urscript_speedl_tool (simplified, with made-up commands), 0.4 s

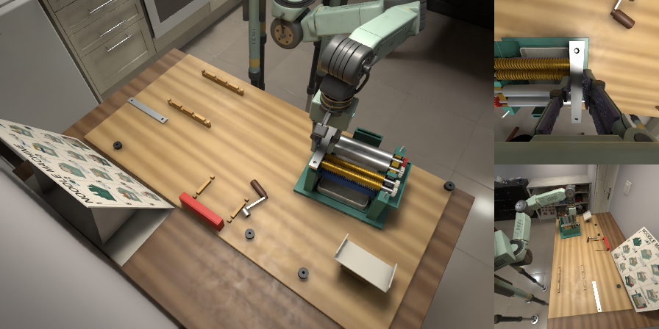R 163 630 473, 0 100 0, -87 0 49, 21. Base. Camera 795, -3 83 55, 100 3 0

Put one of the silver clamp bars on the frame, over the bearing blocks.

speedl(in_tool([0.000, 0.000, 0.039, 0.00, 0.00, 0.00]), a=5)
rq_move(254)
set_base([0.000, 0.000, 0.000])
